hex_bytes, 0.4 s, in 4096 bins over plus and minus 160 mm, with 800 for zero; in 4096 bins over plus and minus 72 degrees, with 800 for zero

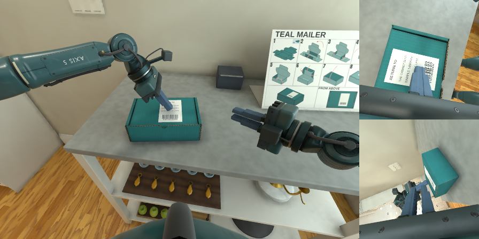R 155 271 322, -71 15 69, 2 98 -20, 10. L -37 307 407, 51 86 1, 2 0 -100, 0. Base. Head 0 42. Camera 408, 0 67 74, 100 0 0

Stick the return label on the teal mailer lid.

800800800800800800E8677E9068CA800800800FFB800800800800800
